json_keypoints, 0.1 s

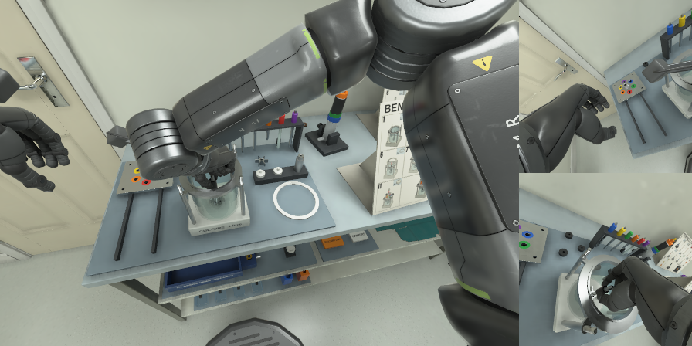R 452 16 935, 1 0 -100, 87 -50 1, 3, tips 15 34 124, 16 61 125, 7 44 67, -10 42 60, -21 40 54. L 414 248 1057, 0 0 -100, -100 -9 0, 39, tips 15 -20 125, 21 -74 126, 4 -74 125, -12 -75 122, -27 -77 109. Base. Head -13 41. Camera 132 -16 1301, 65 -16 -74, -22 -98 3
{"right": {"points": [450.9, 15.7, 1054.8, 441.9, 21.5, 934.7, 461.9, 10.0, 934.9], "thumb": [15.4, 34.1, 124.1], "index": [15.5, 60.6, 125.2], "middle": [6.9, 43.6, 66.7], "ring": [-9.9, 41.7, 59.6], "little": [-21.3, 40.3, 54.1]}, "left": {"points": [414.2, 248.3, 1177.0, 384.4, 245.5, 1057.1, 443.4, 250.7, 1057.0], "thumb": [14.9, -19.7, 124.6], "index": [20.9, -73.9, 125.7], "middle": [4.1, -74.1, 125.0], "ring": [-12.4, -75.0, 121.7], "little": [-27.3, -76.9, 109.3]}, "base": [0.0, 0.0, 0.000], "head": [-0.220, 0.721]}

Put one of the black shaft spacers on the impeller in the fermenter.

{"right": {"points": [451.1, 15.6, 1055.0, 442.0, 21.6, 935.0, 462.2, 9.9, 935.1], "thumb": [15.9, 33.5, 124.1], "index": [15.5, 61.6, 125.2], "middle": [6.8, 43.8, 66.2], "ring": [-9.9, 41.7, 58.5], "little": [-21.2, 40.7, 53.8]}, "left": {"points": [414.4, 248.1, 1177.0, 384.3, 245.4, 1057.0, 443.8, 250.6, 1056.9], "thumb": [15.0, -19.4, 124.7], "index": [20.9, -74.1, 125.7], "middle": [4.1, -74.3, 125.1], "ring": [-12.4, -75.3, 121.6], "little": [-27.3, -77.4, 109.3]}, "base": [0.0, 0.1, 0.000], "head": [-0.217, 0.721]}
